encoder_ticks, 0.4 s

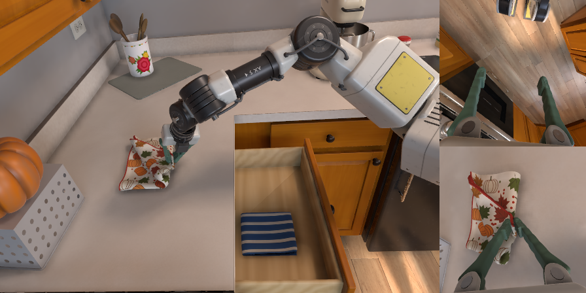R joints 11 133 -7 72 -61 16 31, 523 -870 948, 2 -52 -85, -88 39 -26, 4. L joints 163 1 -96 112 -71 29 -155, 434 -19 903, 0 0 -100, 0 100 0, 124. Torso joints 230. Camera 895 -177 1561, -50 -61 -61, -73 68 -8
2173,3557,1967,2870,1354,2232,2406,4,3905,2055,952,3324,1244,2380,280,124,230

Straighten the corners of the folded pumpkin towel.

2100,3626,1977,2745,1361,2314,2297,3,3904,2055,951,3322,1244,2380,279,124,229
